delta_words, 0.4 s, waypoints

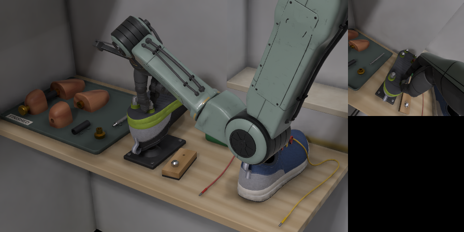R -88 670 1283, -13 99 8, 54 1 84, 7, tips 18 38 149, 21 74 150, 8 55 76, -13 51 67. Camera 1647, -2 49 87, 100 4 0

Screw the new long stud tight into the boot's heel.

R up 2 tipnear 1 ccw 34 tipright 3 open 8t500495499i499506499m500500505r500497507
